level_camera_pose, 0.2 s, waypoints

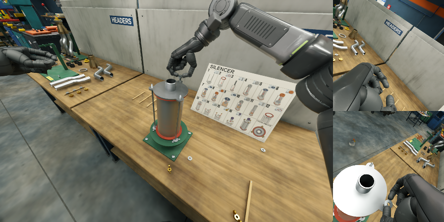R 55 200 421, -1 99 -11, -94 3 34, 6, tips 18 32 107, 18 60 107, 6 45 64, -10 43 57, -22 41 52. L -354 137 390, 85 34 40, 42 0 -91, 7, tips 18 -31 107, 18 -63 108, 7 -44 74, -10 -40 66, -22 -39 59. Base. Head -5 31. Camera 503, 1 66 75, 100 -2 0
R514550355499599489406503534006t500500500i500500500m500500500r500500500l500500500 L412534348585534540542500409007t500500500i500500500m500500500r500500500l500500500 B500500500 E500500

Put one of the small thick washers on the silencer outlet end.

R514550355499599486406504534000t500503498i501496498l501500500 L412534347585534540542500409007i501500500
